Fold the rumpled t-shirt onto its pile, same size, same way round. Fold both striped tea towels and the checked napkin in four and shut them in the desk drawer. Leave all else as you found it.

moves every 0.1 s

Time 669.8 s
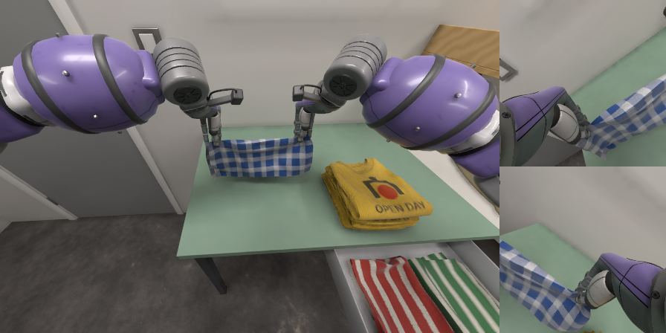C545 R534568345500600500494500600000t514538625i521549625m502547625r487547622e595542279 L475569341500600500506500400000t515464624i521451625m508451625r487453622e408525284 E500545

hold
hold
R500500505 L499500505
R500500510 L499500510
R499501516 L499500516
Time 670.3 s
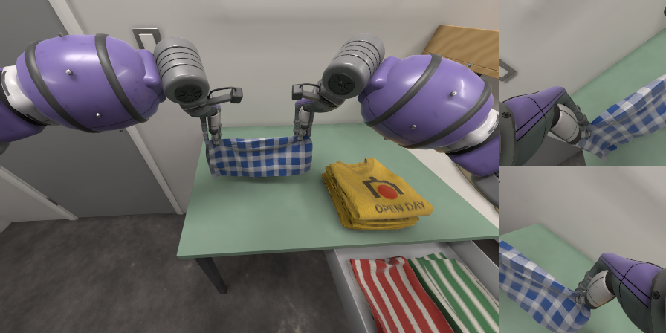C545 R534568347500600500494500600000t514538625i521549625m502547625r487547622e594542280 L475569343500600500506500400000t515464624i521451625m508451625r487453622e409525285 E500545

R499501520 L499500520
R499501522 L498501522
R499501522e489495508 L499502522e508498506
R498501522 L499502522
R498501522502500500500 L498501522502500500500
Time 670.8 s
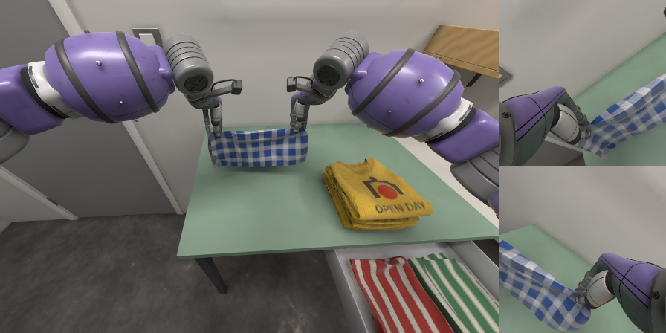C545 R533569358500600499494501600000t514538625i521549625m502547625r487547622e588541284 L475569354500600499506499400000t515464624i521451625m508451625r487453622e413525287 E500545

R499505520504500500500 L498505521504500500500
R499508519505500500500 L499508519505499500500
R499509514505500500500 L500509514505500501500
R500507510504500500500 L500506510504500501500
R500504505 L499504505502500500500
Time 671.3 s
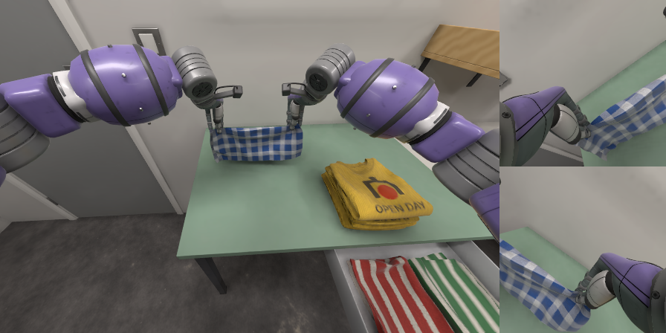C545 R533572367500600506493494600000t514538625i521549625m502547625r487547622e585543286 L474573363499600506506506400000t515464624i521451625m508451625r487453622e416528289 E500545

hold
hold
hold
hold
hold
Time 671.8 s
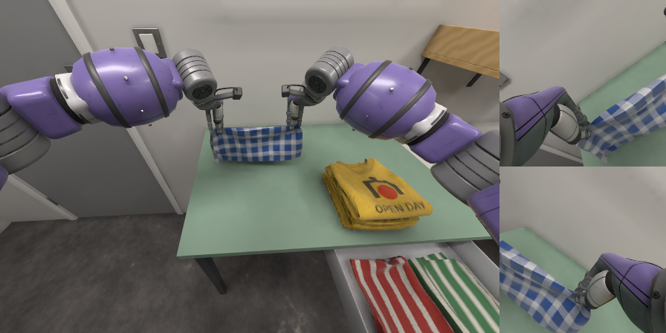C545 R533573368500600507493493600000t514538625i521549625m502547625r487547622e585543286 L474573364499600507506507400000t515464624i521451625m508451625r487453622e416528289 E500545

hold
hold
hold
hold
R500502497502500500500 L500502497502500500500
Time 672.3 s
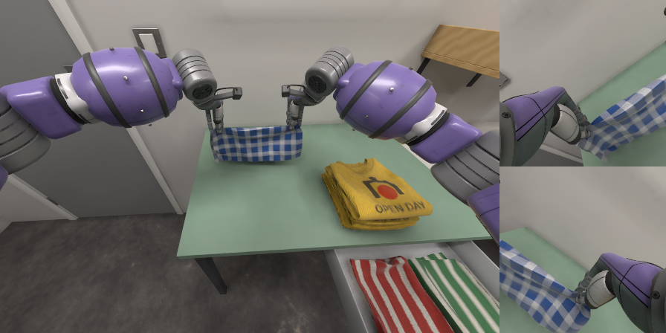C545 R533573368500600507493493600000t514538625i521549625m502547625r487547622e585543286 L474573364499600507506507400000t515464624i521451625m508451625r487453622e416528289 E500545

R500506493503500501500 L501505493503500500500
R501510489504500501500 L501509489504500500500
R501511486506500500500 L501511486505500500500
R501510484506500500500 L501511484506500500500
R501509483506500501500 L501510483506500500500e490504494
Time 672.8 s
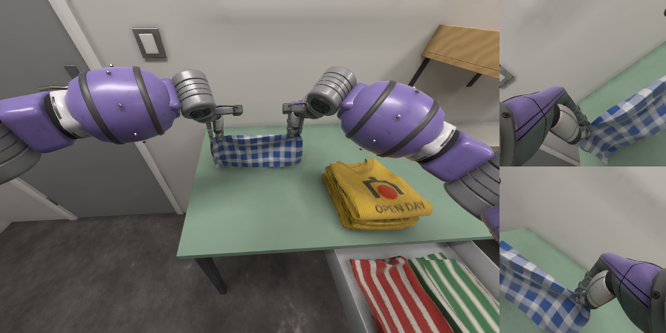C545 R533577363499599515493485599000t514538625i521549625m502547625r487547622e591548281 L474577359499599514506514401000t515464625i521451625m508451625r487453622e411532286 E500545

R501507482505500501500 L501507482506500501500
R501505482505500500500 L501505482505500501500
R501504481505500500500 L501505481504500500500
R501504481504500500500e514502488 L501504481504500500500
R502504481504500501500 L501504481505500500500
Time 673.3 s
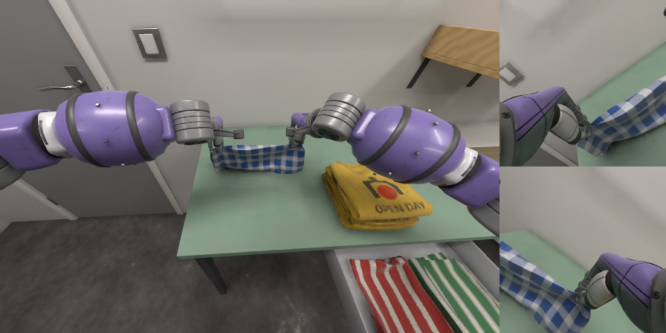C545 R533580354498597524494476597000t514538625i521549625m502547625r487547622e598551274 L475580350499597524506524403000t515464625i521451625m508451625r487453622e407534283 E500545

R501504482505500501500 L501504482505500501500
R501506482504500500500 L501506481504500501500e496503497
R501507482504500500500 L501507482504500500500e497503497
R501509483504500500500 L501508484504499500500
R501511484503500500500i497478489 L501511484503500500500
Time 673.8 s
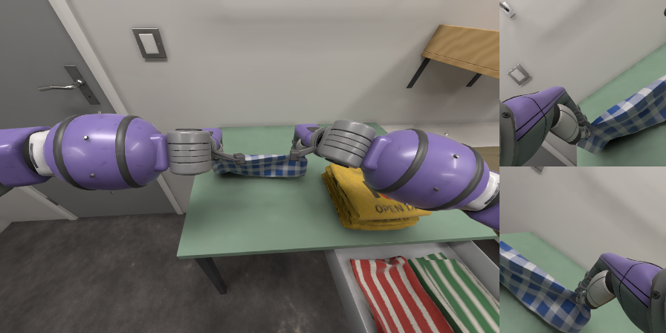C545 R534583343498594533494467594000t514538625i521549625m502547625r487547622e603554268 L475583340498594533506533406000t515464625i521451625m508451625r487453622e404537282 E500545

R501513485503500500500 L501513484503500501500
R501512486503500500500 L501513486503500501500
R501513486503500500500 L501513487503500500500
R501514486503500500500 L501514487503500500500
R501514487503500501500 L501514487503500500500
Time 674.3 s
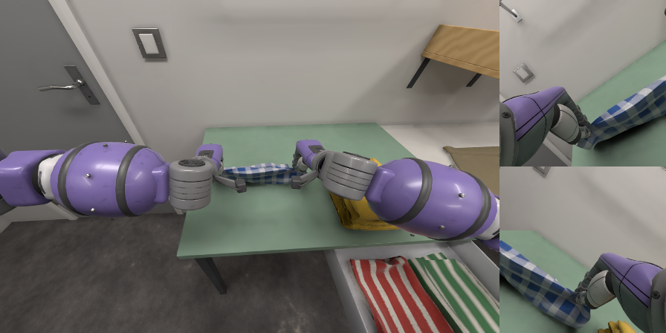C545 R535589337498593538494462592000t514538625i521549625m502547625r487547622e606558262 L476589333498593538506538408000t515464625i521451625m508451625r487453622e404543280 E500545

R500514488503500501500 L501514487503500500500e502510499
R501514488 L501514487502500500500e502508500
R501514488502500500500 L501514488502500500500e502509499
R501515488 L501515488e502509499
R501515488501500500500 L500515488501500500500e502511498
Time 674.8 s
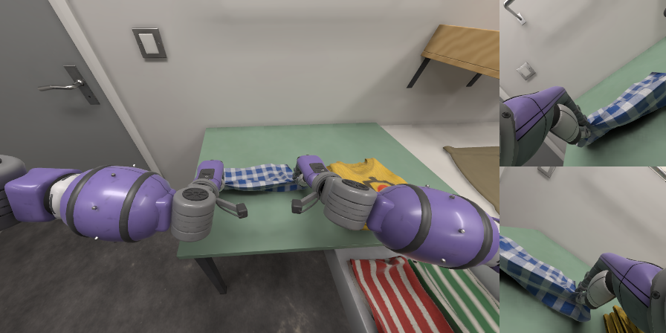C545 R535596330497591542494458591000t514538625i521549625m502547625r487547622e608562257 L476597326498591542505542409000t515464625i521451625m508451625r487453622e405548280 E500545

R501515488501500500500 L500515488501500501500e502512498
R500515489 L500514489e503511498
R500512492501500500500 L501512492501500500500e502509498
R500509494 L501509494e502507499
R501505496 L500505496
